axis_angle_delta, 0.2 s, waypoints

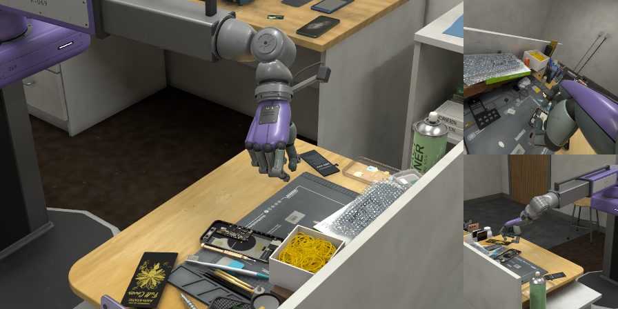R 865 14 119, 28 2 -96, 34 -94 7, 10, tips 17 26 104, 18 67 105, 7 36 87, -9 32 78, -19 32 70. Camera 1519 -890 872, -55 64 -53, 77 64 -3

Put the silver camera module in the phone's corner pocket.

position: 3.8 -2.7 -3.6; rotation: -0.40 0.33 0.85 9.8; gripper: 1.0; thumb: 0.0 0.0 0.0; index: 0.0 0.1 0.1; middle: 0.0 0.0 0.0; ring: 0.0 0.0 0.0; little: 0.1 0.0 0.0
